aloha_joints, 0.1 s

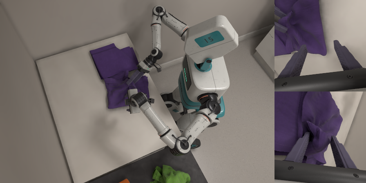R joints 97 48 -104 135 -145 52 -17, 476 -36 856, 65 50 -57, 45 35 82, 56. L joints 105 47 -83 97 -73 83 -119, 503 147 946, 18 -35 -92, -10 92 -38, 71. Torso joints 209. Base. Camera 560 737 2243, -8 -45 -89, -100 6 6
[1.836, 0.821, -1.451, 1.698, -1.272, 1.454, -2.076, 0.56, 1.699, 0.836, -1.821, 2.357, -2.538, 0.900, -0.303, 0.44, 0.209, 0.000, 0.000, 0.000]

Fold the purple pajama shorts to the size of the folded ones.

[1.836, 0.821, -1.451, 1.698, -1.272, 1.454, -2.076, 0.56, 1.726, 0.866, -1.847, 2.352, -2.524, 0.863, -0.320, 0.41, 0.209, 0.000, 0.000, 0.000]
